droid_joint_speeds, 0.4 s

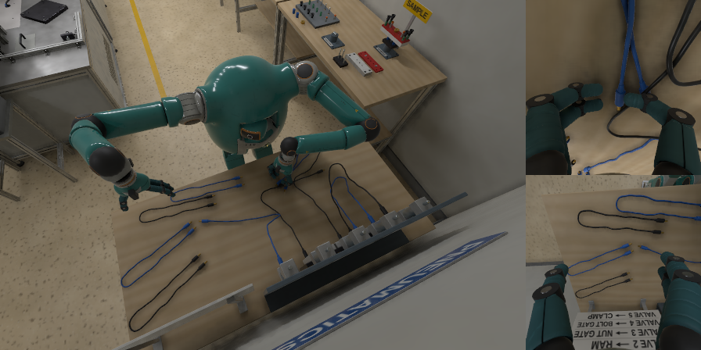R joints -13 100 58 108 110 -113 -64, 315 -464 255, 0 0 -100, 0 100 0, 126, tips 0 -75 146, 12 74 147, -12 74 147. L joints 92 44 -79 131 74 -79 -52, 312 25 11, 5 -13 -99, 94 35 0, 26, tips 0 22 129, 12 -21 131, -12 -21 131. Torso joints 449. Base. Camera 722 -254 974, -42 20 -88, 40 92 2

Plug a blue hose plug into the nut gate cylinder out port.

[0.00, 0.00, 0.00, 0.00, 0.00, 0.00, 0.00, 0.00, 0.000, 0.000, 0.000, 0.000, 0.000, 0.000, 0.000, 0.000, 0.000, 0.00, -0.05, -0.01, 0.04, -0.03, -0.02, 0.08, 0.80, 0.000, 0.000, 0.000, 0.000, 0.000, 0.000, 0.000, 0.000, 0.000, 0.000, 0.000, 0.000, 0.000]
